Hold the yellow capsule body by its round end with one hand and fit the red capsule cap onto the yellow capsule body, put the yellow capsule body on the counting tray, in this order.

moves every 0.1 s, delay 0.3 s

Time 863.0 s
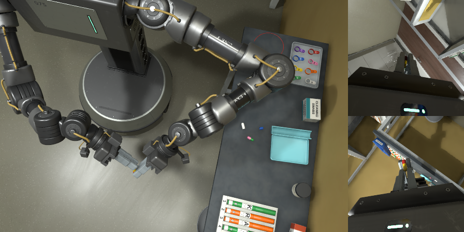C575 R472746275574545450503572569009e375753335 L470751269431553450496429430009e572709336

L499497503
hold
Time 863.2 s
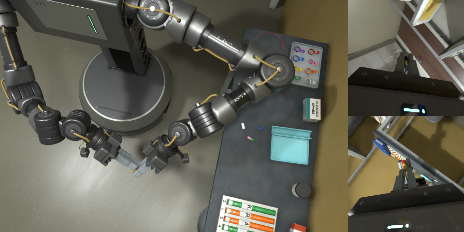C575 R472746275574545450503572569009e375753335 L470751269431552450496429430010e572709336

hold
L499496503
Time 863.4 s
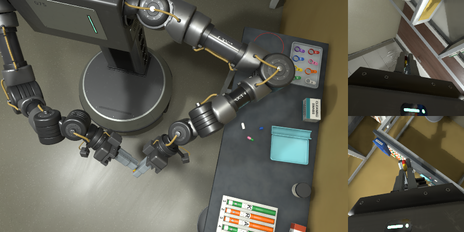C575 R472745275574545450503572569009e375753335 L470751270431552450497429430010e572709336

L499495505
L499495505
L499495506
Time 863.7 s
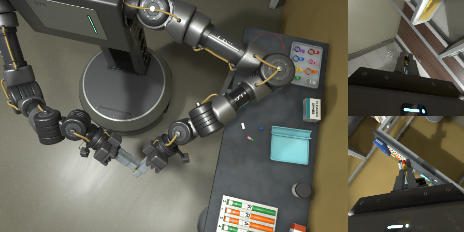C575 R472745275574545450503572569009e375753335 L470751270431552450497429430010e572709336

L498494506
L498494506
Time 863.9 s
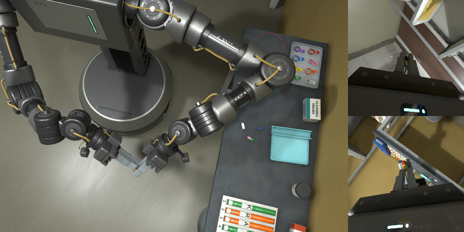C575 R472745275574544450503572569009e375753335 L471750270431552450497429430010e572709336

hold
hold
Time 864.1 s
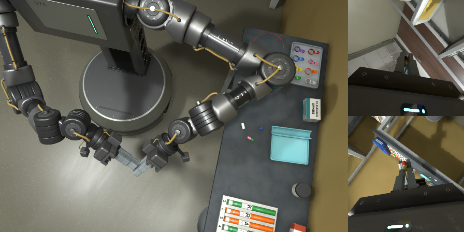C575 R472745275575544450503572569009e375753335 L471750270431552450497429430010e573709337

hold
L498496505
